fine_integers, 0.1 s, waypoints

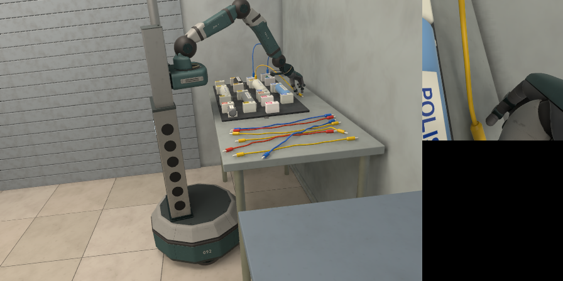R 702 41 830, 15 -25 -96, 91 41 4, 14, tips 15 26 124, 15 67 125, 6 43 74. Base. Camera -169 -1700 1371, 16 91 -39, 97 -22 -10
70151,4118,83018,15648,24024,-1902,1390,1508,2622,12438,1540,6709,12524,636,4315,7385,0,0,0

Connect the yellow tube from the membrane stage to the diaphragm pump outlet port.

70122,4402,82114,15629,23962,-1904,1280,1470,2638,12438,1525,6737,12519,636,4331,7372,-1,0,1
